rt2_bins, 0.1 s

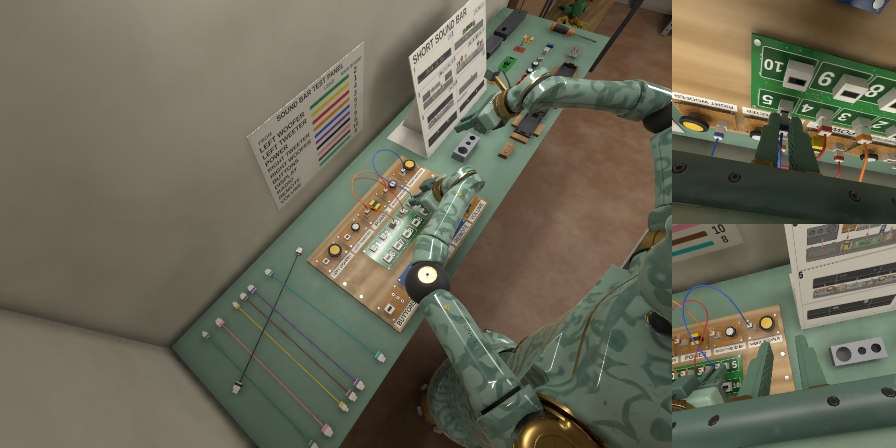R 649 -286 231, 61 10 -79, 17 -99 0, 26. L 627 -104 57, 53 10 -84, -18 98 0, 11. Base. Camera 357 392 869, 40 -28 -87, -66 -75 -6

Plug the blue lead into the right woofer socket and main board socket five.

0 128 128 128 128 128 128 194 128 128 125 128 128 128 255 128 128 128
